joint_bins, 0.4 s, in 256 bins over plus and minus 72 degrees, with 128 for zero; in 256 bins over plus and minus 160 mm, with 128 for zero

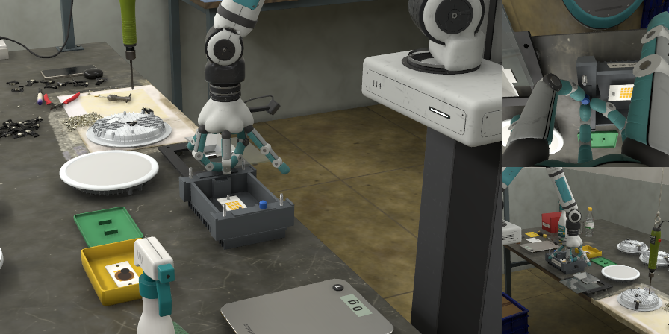R joints 25 29 127 0 24 -55, 427 -174 68, 0 0 -100, 88 48 0, 15, tips 0 -15 133, 112 -37 130, 9 13 132, -9 13 133, -113 -37 129. Torso joints 677. Camera 1080 1187 716, -42 -82 -39, -89 46 0

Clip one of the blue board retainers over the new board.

128 128 128 128 128 128 0 128 136 122 124 129 131 124 123 123 132 122 123 133 129 132 128
